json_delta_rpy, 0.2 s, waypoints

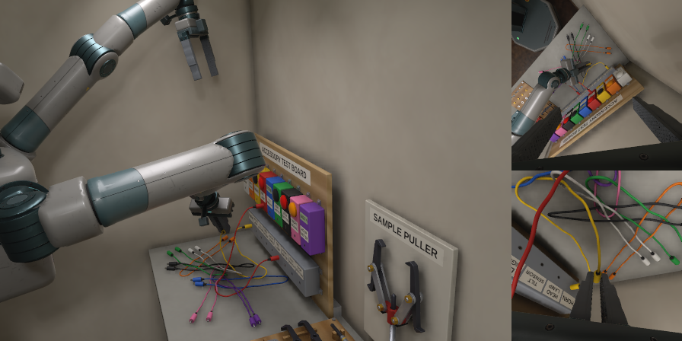R 682 38 979, 50 35 -79, -58 81 0, 13. L 698 89 1485, 13 -19 -97, 82 57 0, 128. Base. Camera -49 -1100 1572, 59 76 -28, 78 -62 -6

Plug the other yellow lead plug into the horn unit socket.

{"right": {"position": {"x": 10.1, "y": -6.8, "z": 29.1}, "rotation": {"roll": 0.5, "pitch": -0.8, "yaw": -12.0}, "grip": 0.00}, "left": {"position": {"x": 0.0, "y": -0.3, "z": 0.2}, "rotation": {"roll": 0.1, "pitch": 0.0, "yaw": 0.0}}, "base": {"forward": -0.1, "left": 0.0, "turn_left": 0.0}}
